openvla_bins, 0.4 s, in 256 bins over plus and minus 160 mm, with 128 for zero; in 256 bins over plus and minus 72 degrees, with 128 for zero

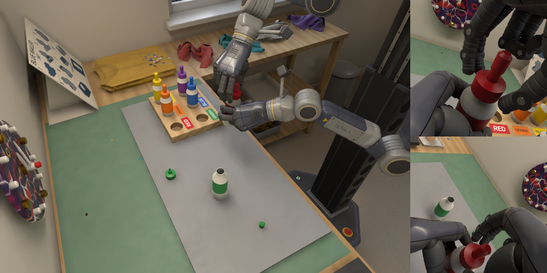R 79 -124 784, -1 70 72, -57 58 -58, 40, tips 15 20 124, 24 74 125, 7 74 125, -10 40 66, -21 39 59. L 66 -85 849, -53 -16 83, 81 -40 44, 16, tips 14 -28 123, 24 -56 124, 7 -63 125, -10 -44 56, -22 -42 51. Base. Camera 731, -1 -70 -71

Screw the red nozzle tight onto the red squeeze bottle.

128 128 128 127 83 83 105 128 128 128 128 128 128 128 128 128 128 128 128 128 128 128 133 126 130 129 155 157 3 128 129 129 128 128 128 128 128 128 128 128 128 128 128 128 128 128 128
